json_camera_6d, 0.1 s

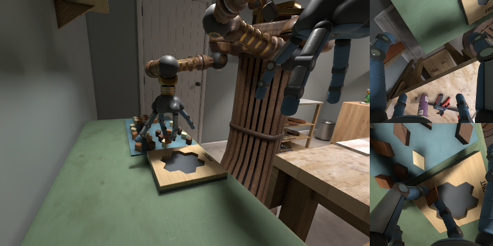R -74 51 737, -3 95 32, 59 27 -76, 26, tips 0 -22 179, 138 0 164, 0 24 179, -136 0 166. L 245 -43 315, -4 95 30, -59 -26 76, 195, tips 0 110 179, 110 0 179, 0 -110 179, -110 0 179. Base. Camera 377, 4 -95 -30
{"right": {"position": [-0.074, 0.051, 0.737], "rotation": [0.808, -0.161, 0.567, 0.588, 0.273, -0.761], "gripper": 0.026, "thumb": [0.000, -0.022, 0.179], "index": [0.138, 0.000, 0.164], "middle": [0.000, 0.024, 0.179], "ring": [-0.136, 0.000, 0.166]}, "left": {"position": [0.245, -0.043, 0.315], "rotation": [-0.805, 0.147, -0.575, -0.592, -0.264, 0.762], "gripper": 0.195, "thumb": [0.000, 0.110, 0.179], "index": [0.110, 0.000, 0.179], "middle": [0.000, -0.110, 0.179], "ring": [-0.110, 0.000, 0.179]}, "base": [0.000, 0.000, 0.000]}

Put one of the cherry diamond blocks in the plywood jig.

{"right": {"position": [-0.059, 0.066, 0.690], "rotation": [0.856, -0.122, 0.503, 0.516, 0.277, -0.811], "gripper": 0.011, "thumb": [0.000, -0.020, 0.178], "index": [0.138, 0.000, 0.164], "middle": [0.000, 0.021, 0.177], "ring": [-0.141, 0.000, 0.161]}, "left": {"position": [0.245, -0.043, 0.315], "rotation": [-0.805, 0.147, -0.575, -0.592, -0.265, 0.762], "gripper": 0.195, "thumb": [0.000, 0.110, 0.179], "index": [0.110, 0.000, 0.179], "middle": [0.000, -0.110, 0.179], "ring": [-0.110, 0.000, 0.179]}, "base": [0.000, 0.000, 0.000]}
